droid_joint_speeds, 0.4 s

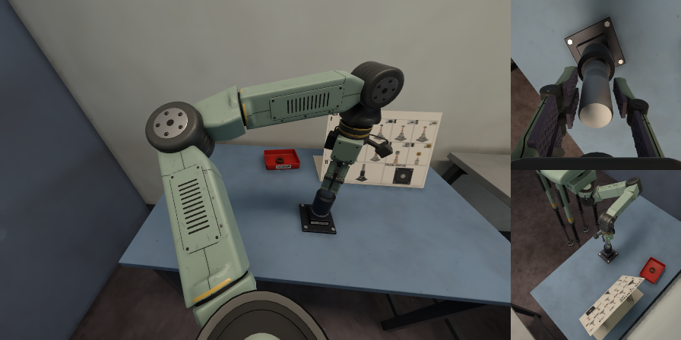R joints -36 114 70 110 60 99 34, 596 -178 994, 0 0 -100, 91 -41 0, 40. Torso joints 591. Base. Camera 240 7 1329, 75 7 -66, 9 -100 0

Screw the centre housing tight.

[-0.01, 0.03, -0.02, -0.02, -0.03, 0.00, -2.22, 0.66, -0.001, 0.000, 0.000, 0.000]
